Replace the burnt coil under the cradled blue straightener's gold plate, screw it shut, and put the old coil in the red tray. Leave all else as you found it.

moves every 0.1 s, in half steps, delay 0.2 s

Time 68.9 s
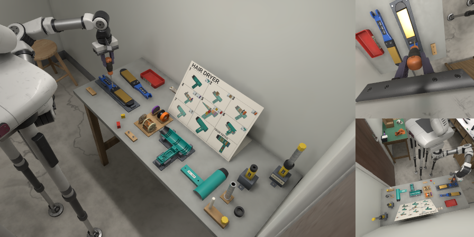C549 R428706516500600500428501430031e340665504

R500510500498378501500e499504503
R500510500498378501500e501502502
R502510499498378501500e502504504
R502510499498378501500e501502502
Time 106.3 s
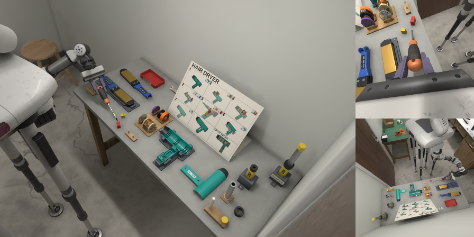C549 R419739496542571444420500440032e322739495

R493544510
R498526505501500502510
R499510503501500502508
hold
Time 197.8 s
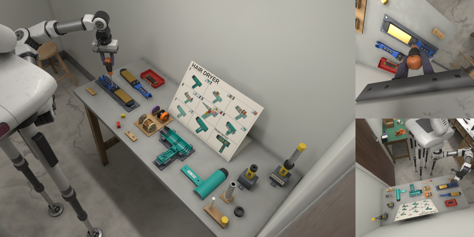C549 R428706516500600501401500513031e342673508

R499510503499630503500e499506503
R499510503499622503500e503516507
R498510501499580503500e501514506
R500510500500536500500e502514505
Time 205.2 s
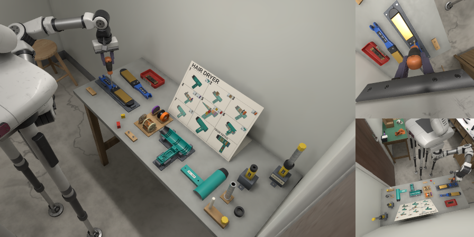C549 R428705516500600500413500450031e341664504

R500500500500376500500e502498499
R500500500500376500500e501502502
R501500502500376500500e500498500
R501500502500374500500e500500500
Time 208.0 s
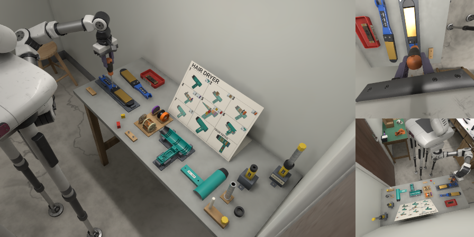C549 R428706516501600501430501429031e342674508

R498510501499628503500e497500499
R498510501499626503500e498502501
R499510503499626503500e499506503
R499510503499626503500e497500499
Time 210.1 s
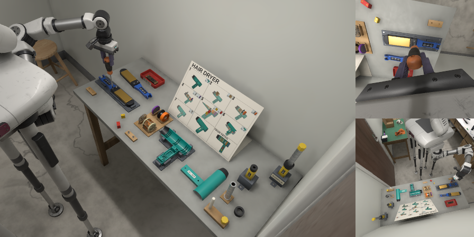C549 R428705516500600500406500533031e341665504

R502498499500374500500e502496499
R503500501499376498500e501504502
R501500502499376498500e502508505
R501500502499376498500e501502502
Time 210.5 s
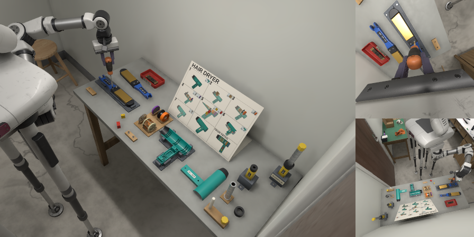C549 R428705516500600500414500450031e341664503

R501500502500374500500e503500501
R501500502500376500500e502498499
R501500502500376500500e503500501
R500498500500376500500e500500500
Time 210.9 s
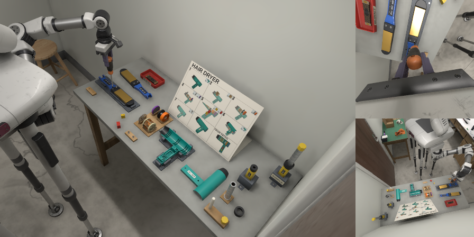C549 R428705516500600500481500402031e341665504

R500498500500374500500e499498498
R499500503499374498500e498502501
R499500503500374500500e497500499
R498500501500376500500e497498499
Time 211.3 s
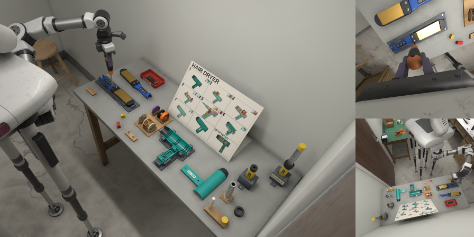C549 R428705516500600500562500421031e341665504

R500500500500376500500e500502500
R498500501500384500500e498492495
R498510501500422500500
R500518500500474500500
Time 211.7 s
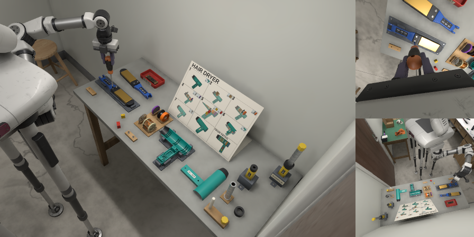C549 R428705517500600500600500495031e341664504

R502518499500542500500
R500510500500592500500
R500510500498620501500e506544524
R500510500498626501500
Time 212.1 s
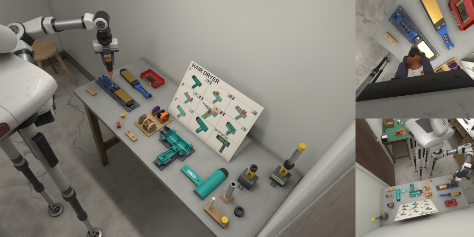C549 R428707517500600501598500519031e341665504

R502510499501626502500
R501510497501628502500e506526513
R501510497498628501500e499508503
R499510498498628501500e496504500
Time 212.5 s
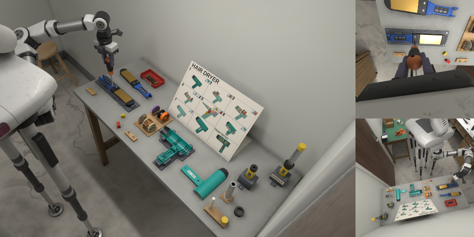C549 R428707517500600501581500441031e342673508

R499510498498626501500e497502499
R499510498498626501500e499508503
R499510498499628503500e497500499
R499510498499628503500e499506503
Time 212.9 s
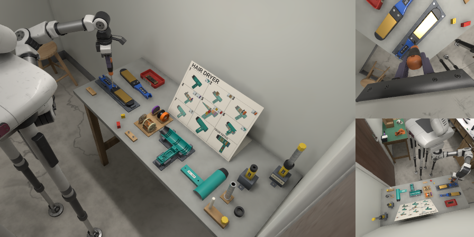C549 R428707516500600501508501400031e342673508

R497510499499628503500e498504501
R498510501498626501500e498502501
R498510501499626503500e499506503
R498510501499628503500e497500499
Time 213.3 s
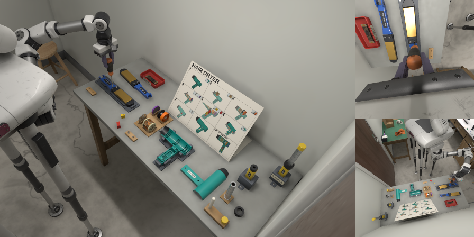C549 R428707516501600501430501429031e342673508

R498510501499628503500e501508502
R498510501499628503500e497502499
R498510501499628503500e502512505
R498510501499626503500e499504503
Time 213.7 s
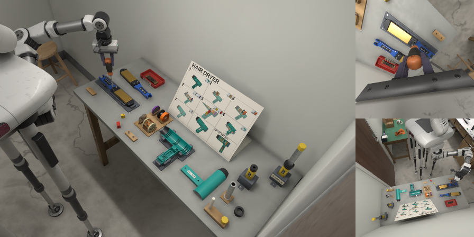C549 R428707516501600501400501507031e342673508

R499510503499626503500e504520509
R499510503499620503500e508532514
R499510503499580503500
R498510501498536501500
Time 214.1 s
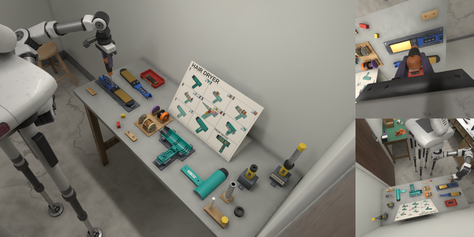C549 R428707516501600501439500579031e342674509

hold
hold
hold
R500500500
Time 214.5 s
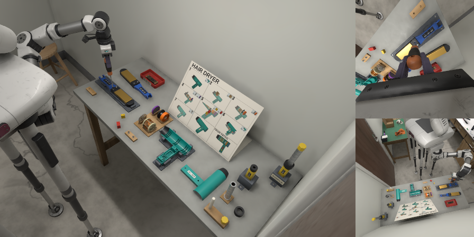C549 R428707516501600500471500596031e343678510

R500490500499494503500
R502488499501454502500
R501492497500410500500
R501498497499382498500
R500500500499376498500e485444472
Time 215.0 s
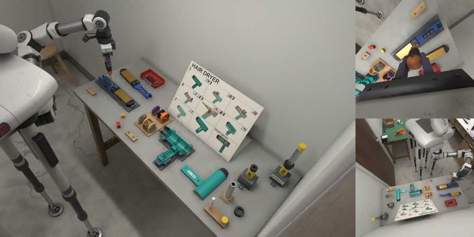C549 R428705516500600500461500592031e343676510

R499498498500374500500
R499498498500374500500e494468483
R502500499500376500500e500492496
R503502501499376498500e502500499
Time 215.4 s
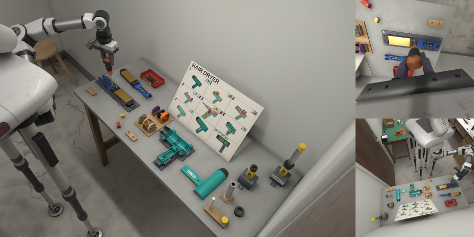C549 R428705516500600500406500533031e341665504

R503500501499376498500e503502501
R500498500499376498500e502508505
R501498502500376500500e503500501
R503500501500374500500e503500501
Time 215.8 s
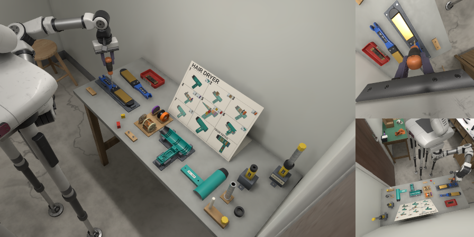C549 R428705516500600500413500450031e341664504

R502500499500374500500e503502501
R500500500499376498500e500500500
R499500503499376498500e498500501
R499500503500376500500e500500500
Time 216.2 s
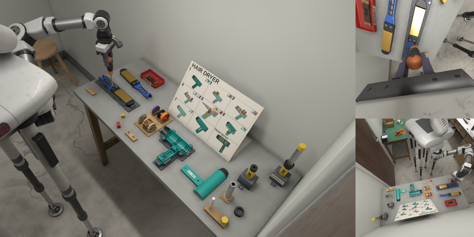C549 R429705516500600500481500402031e341665504

R501500502500374500500e503500501
R500500500500374500500e500500500
R500498500500376500500e497498499
R498500501500376500500e498502501
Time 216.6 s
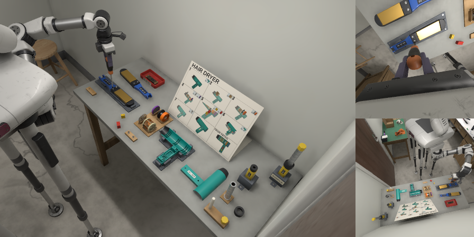C549 R428705517500600500561500421031e341665504

R499500503500376500500e497500499
R498502501500382500500e497500499
R498510501500422500500
R500518500500474500500
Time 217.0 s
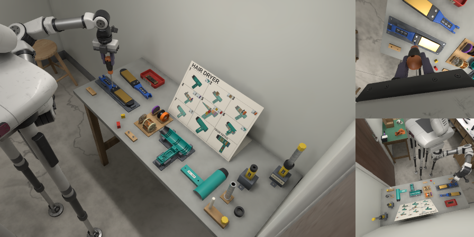C549 R428705517500600500600500495031e341665504

R500516500500540500500
R502510499500590500500
R502510499498618501500e505542522
R502510499498624501500e508546523
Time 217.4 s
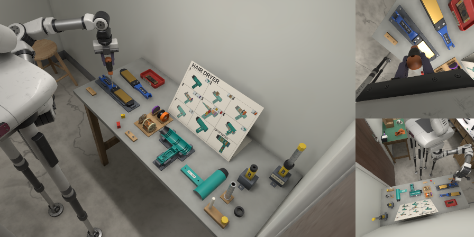C549 R428707517500600500598500519031e341666504

R502510499498624501500e502532514
R501510497498624501500e502522510
R499510498498624501500e497502499
R499510498498626501500e497512503
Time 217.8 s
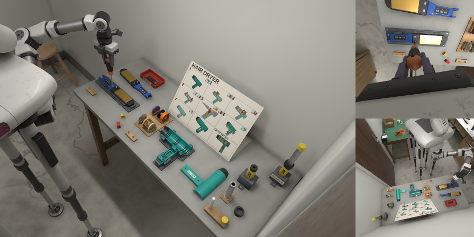C549 R428707517500600501582500442031e342673508

R499510498498626501500e498504501
R499510498499624503500e502508504
R499510498499624503500e498502501
R499510498499616503500e503516507
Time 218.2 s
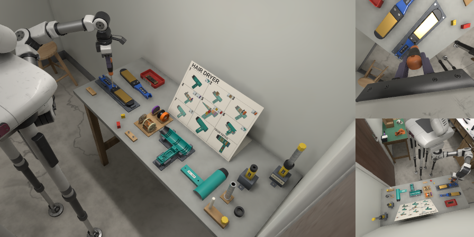C549 R428707516500600501511501401031e342674508

R500510500498578501500e503518507
R500510500498534501500
hold
hold
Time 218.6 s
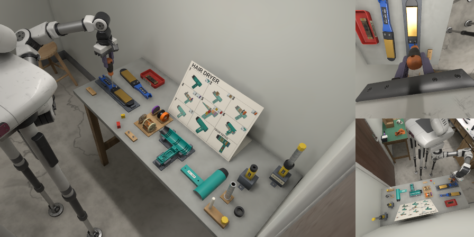C549 R428707516500600501442501418031e343675509

R500510500498536501500e495488494
R498510501498568501500e497496497
R498510501498586501500e494494496
R498510501499588503500e498504501
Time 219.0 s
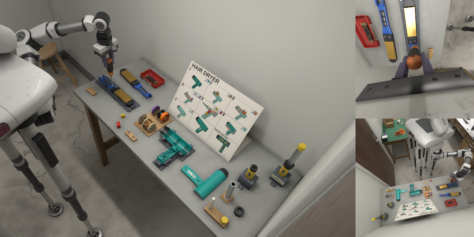C549 R428707516500600501435501424031e342674509

R500510500499590503500e498502501
R500510500499584503500e497498499
R498510501499556503500e497496497
R498510501498526501500e497502499
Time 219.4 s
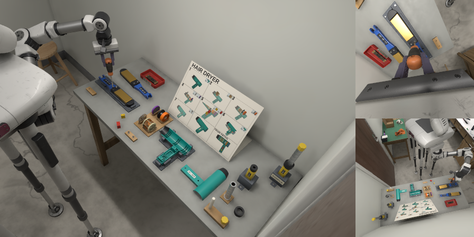C549 R428707516501600501404501472031e342674508

hold
R500510500
hold
R500510500499500503500
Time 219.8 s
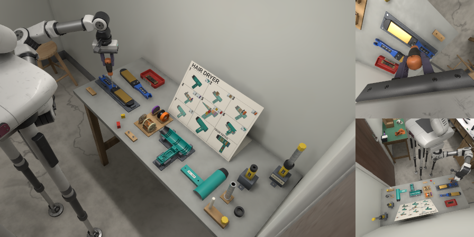C549 R428707516501600500400501495031e341673508

R500510500499492503500
R500504500498490501500
R500492500498492501500
R500484500498490501500
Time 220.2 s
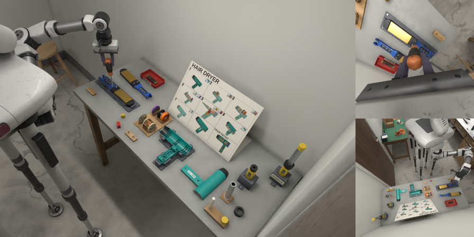C549 R428707516500600501400500494031e342672508

R500480500500478500500
R500482500500454500500
R501480502500424500500
R502480504500402500500e502456479
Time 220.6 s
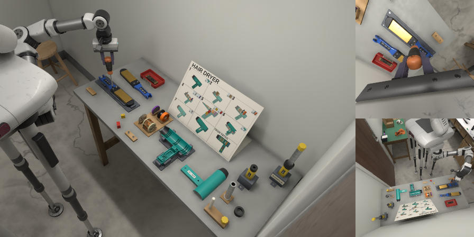C549 R428704516500600500401500484031e342670507

R504482505500390500500e502470486
R505488506500386500500e508492499
R506492508500384500500e508494499
R508492508500384500500e508498503
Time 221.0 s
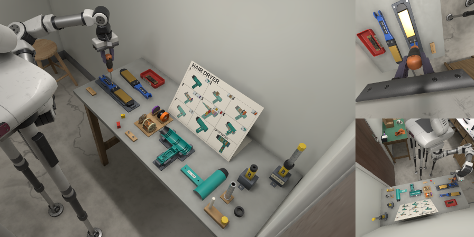C549 R429701517500600500428500430031e342663503

R507492506502382499500e507496501
R507492506502384499500e508498503
R506492508500384500500e509504505
R508492508499384498500e509502505
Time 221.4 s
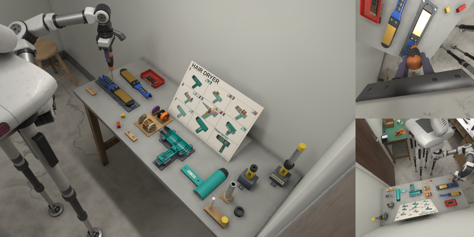C549 R430699518500600500500500400031e344662504

R508492508499382498500e507498501
R505492506500382500500e507498501
R505494506500384500500e508494499
R505498506500386500500e508502503
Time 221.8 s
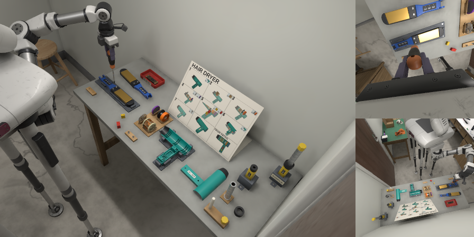C549 R431698520500600500572500431031e345662504

R504502505500390500500e504494498
R503506501500406500500e502504504
R500508500500430500500e499506503
R500506500500458500500e499506503
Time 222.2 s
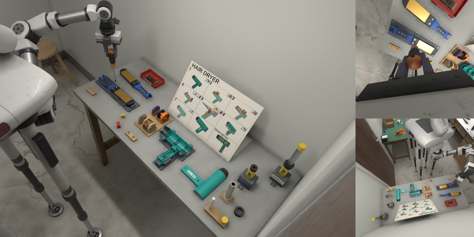C549 R432697521500600500600500502031e347662504

R500504500
R500502500
R500502500500500500500
R500502500
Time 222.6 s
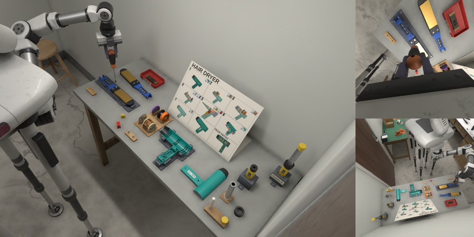C549 R432698521500600500594500535031e347662505

hold
hold
hold
R500518500
R500536500
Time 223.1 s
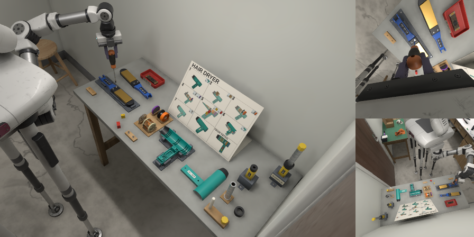C549 R432699521500600500593500536031e347662505

R498538501
R498526501
R499518498
R500516500500508500500
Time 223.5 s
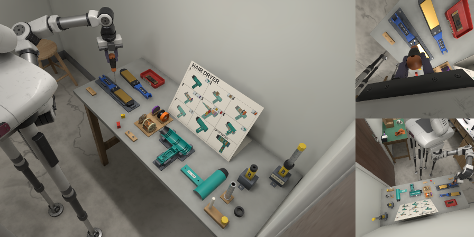C549 R432705521500600500594500535031e346664506

R500512500500546500500
R501512502498590501500
R502512499498618501500
R502512499498624501500
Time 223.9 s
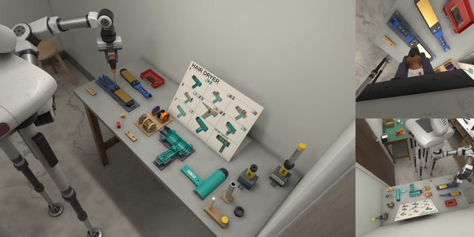C549 R432706521500600500599500517031e345666506

R500512500500624500500e503528512
R500512500498624501500e501516506
R500512500498626501500e498504501
R501512497499626503500e497498499
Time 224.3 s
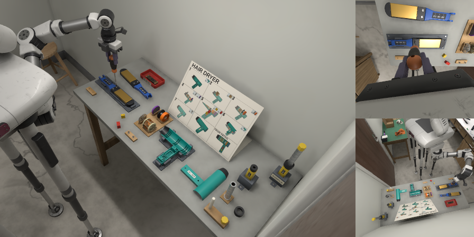C549 R432706521500600500579500438031e347673510

R499512498499626503500e498502501
R499512498499624503500e498504501
R498512501498624501500e499510503
R498512501499624503500e498504501
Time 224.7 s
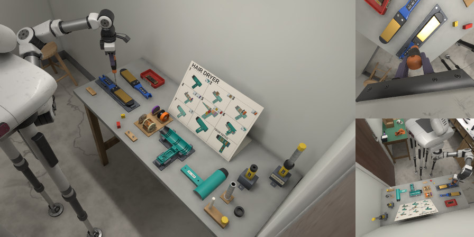C549 R432706520500600501505501400031e347673510

R498512501499626503500e499508503
R497512499499626503500e497498499
R498512501499626503500e499508503
R498512501499624503500e497500499
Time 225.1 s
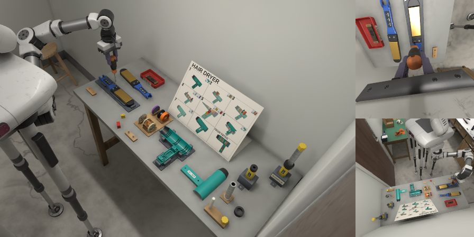C549 R432706520501600500429501430031e347673510

R498512501499624503500e500512504
R496512502501624502500e496502500
R498512501501626502500e499506503
R499512503499626503500e497498497
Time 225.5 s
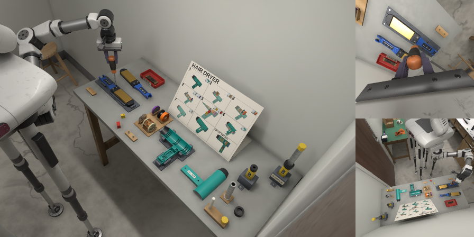C549 R432706520501600500400501506031e346673510

R499512503499626503500e502514505
R499512503501616502500e505528511
R499512503501578502500
hold
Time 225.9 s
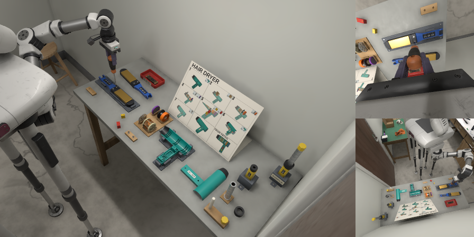C549 R432706520501600500439500579031e346674510

hold
hold
R500502500
R500492500501494502500
R500490500500454500500
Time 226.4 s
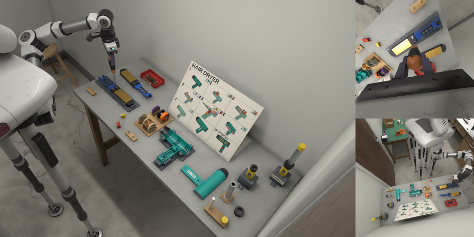C549 R432706520501600500459500591031e347677511

R501492497500410500500
R501498497500382500500e489448476
R502500499500376500500
R500498500499374498500
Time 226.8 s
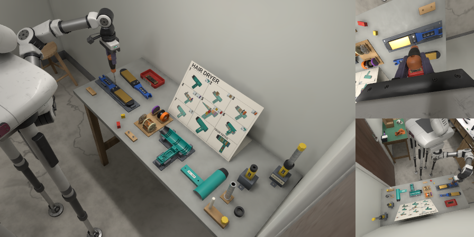C549 R432705520500600500427500568031e347673510

R500498500499376498500e495480489
R502498499499376498500e501496497
R502500499500376500500e503500501
R502500499500376500500e503500501
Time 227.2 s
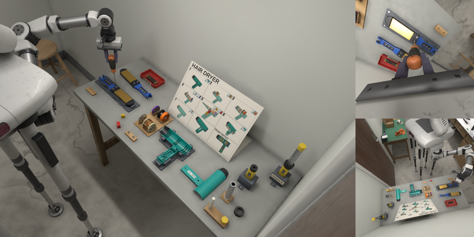C549 R432705520500600500401500490031e345664505

R502500499500376500500e501494497
R503500501499376498500e501502502
R501498502500374500500e502506504
R501500502500374500500e501502502
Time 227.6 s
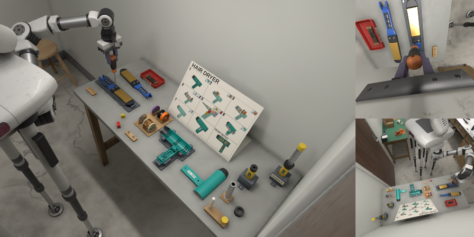C549 R432705520500600500442500418031e346664505

R501500502500376500500e501504502
R501498502500376500500e498494496
R499500503500376500500e500500500
R499500503500374500500e499498498
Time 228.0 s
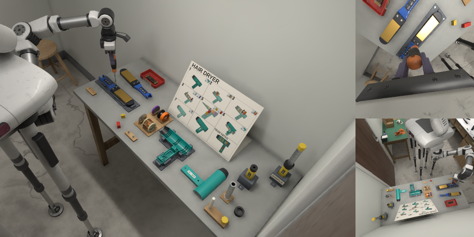C549 R433705520500600500524500403031e346664506

R500500500500374500500e497500499
R500498500500374500500e500500500
R498498501500376500500e498494496
R498500501500376500500e498502501
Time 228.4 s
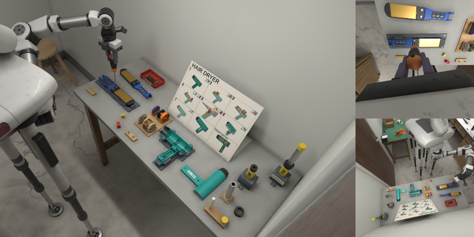C549 R433705521500600500589500455031e346664505

R498502501500384500500e498502501
R498512501500422500500e498510505
R498518501500474500500e498514505
R500516500500542500500
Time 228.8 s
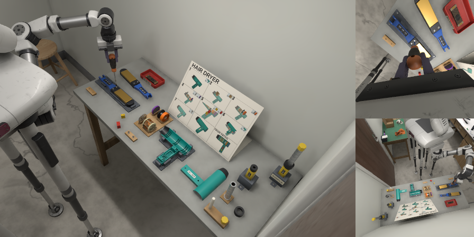C549 R432705521500600500594500534031e345664506

R502510499500594500500
R502510499501622502500
R502510499498628501500
R502510499498630501500e503526512
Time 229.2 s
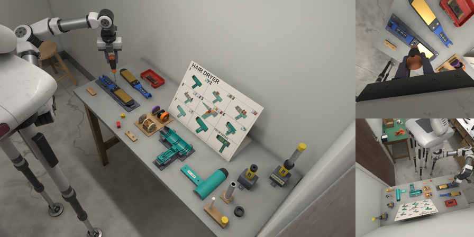C549 R432706521500600500600500501031e346669508

R502510499498630501500e499506503
R502510499498630501500e498502501
R499510498498630501500e498504501
R499510498498630501500e499508503
